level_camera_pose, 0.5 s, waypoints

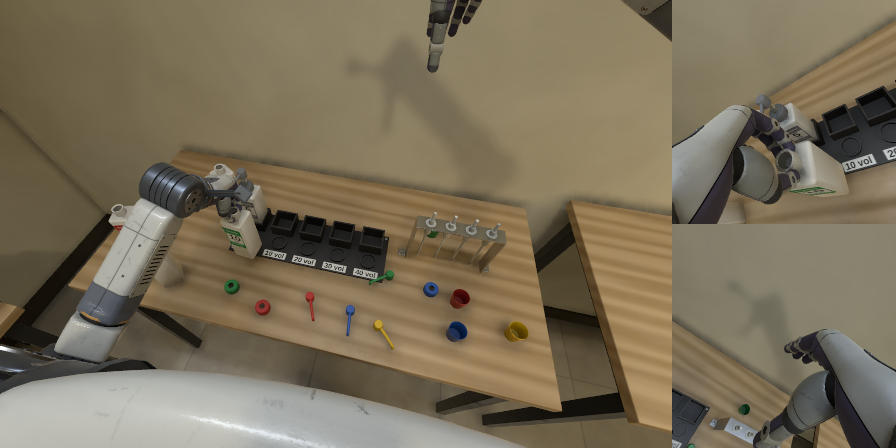R 150 199 482, 0 100 0, 22 0 98, 96, tips 15 -12 123, 21 106 124, 4 106 125, -13 107 122, -28 104 102. L -241 538 428, -1 100 3, -4 3 -100, 19, tips 15 -29 124, 24 -63 125, 5 -63 125, -10 -42 57, -22 -41 51. Base. Head 12 54. Camera 773, 0 81 59, 100 0 0
R537550371500600500522500598096t500500500i500500500m500500500r500500500l500500500 L440635357499600503496503400019t500500500i500500500m500500500r500500500l500500500 B500500500 E500500

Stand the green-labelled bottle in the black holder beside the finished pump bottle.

L457633382500600502507502400004t503474490i498514495m500512494r500499499l501500500
